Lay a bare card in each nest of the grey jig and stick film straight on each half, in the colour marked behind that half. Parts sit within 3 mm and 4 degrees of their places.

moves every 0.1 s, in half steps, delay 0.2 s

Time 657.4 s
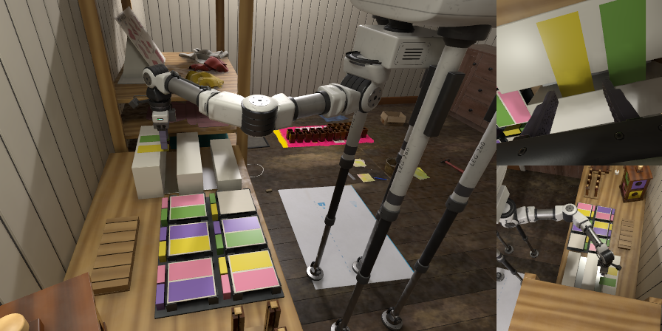C534 R434633474500600500482500598062e510582426

hold
R501500497
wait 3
R503516498499500498500
R504532495499498498500
R502538495
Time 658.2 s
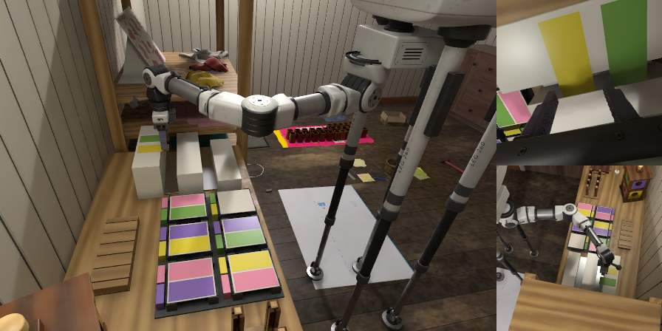C534 R434633474500600500482500598062e511582426

R498530497
R497516499
hold
hold
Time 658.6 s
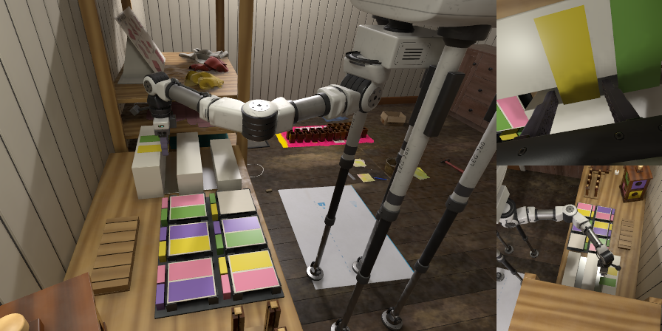C534 R434640473500600499481501598062e511586426

R500500500499500498484
hold
hold
hold
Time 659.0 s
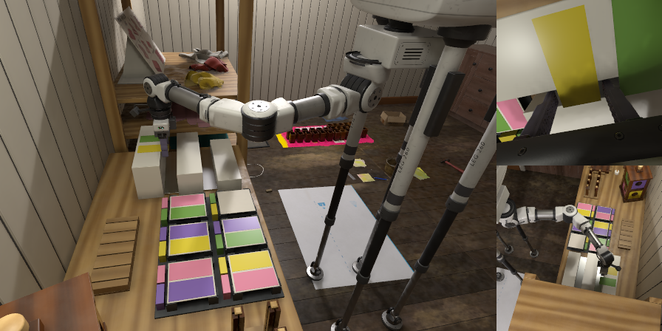C534 R434640473501600499481501598062e511586426

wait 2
R499498498500500500495
R499492498
R499488498
R500486500
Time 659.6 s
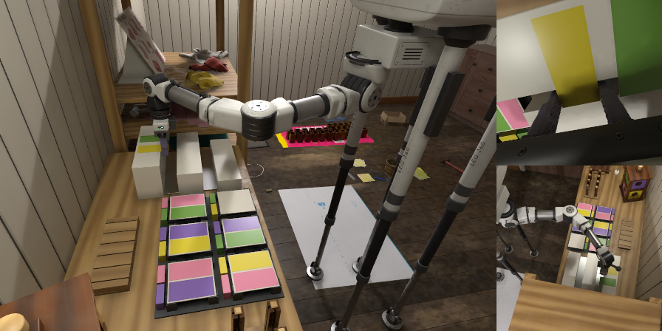C534 R434640473501600499481501598050e510585426

hold
hold
hold
hold
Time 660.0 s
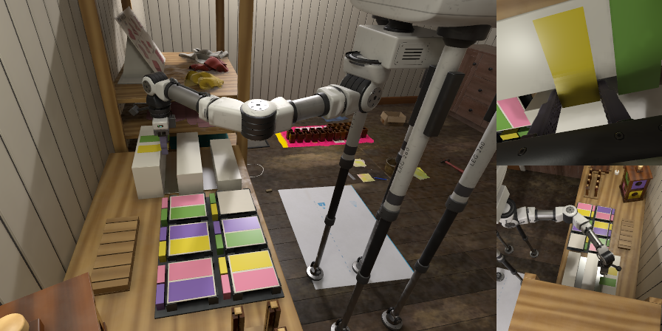C534 R434639473502600499481501598050e510585426

R502496499
R504496500
hold
R505498502
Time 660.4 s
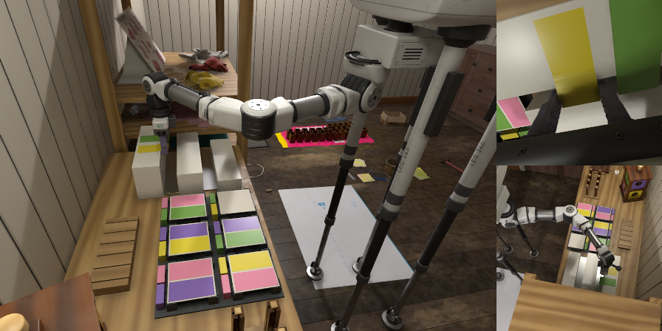C534 R434639473501600499481501598050e510585426

R503500501
hold
hold
R500476500
R503450498e502468495
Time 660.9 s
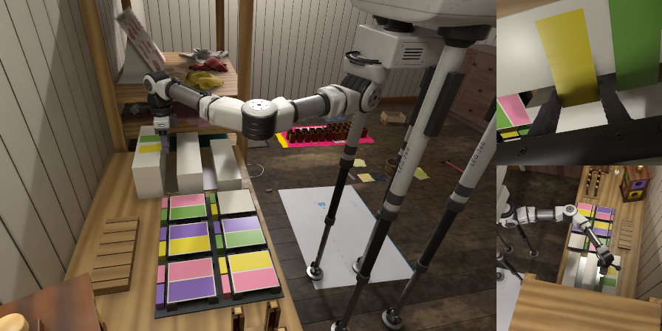C534 R435638473501600499481501598050e511585426

R517424493
R533422481
R560448464
R585484448
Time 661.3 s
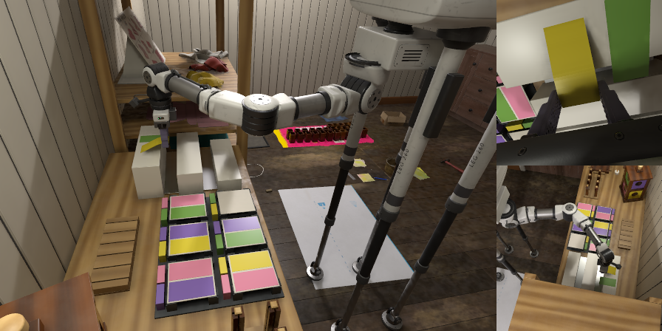C534 R436630473501600499481501598050e511580424

R598512438e575520405
R603522438502500499500e579522412
R601530439e585526418
R601534439e589530425
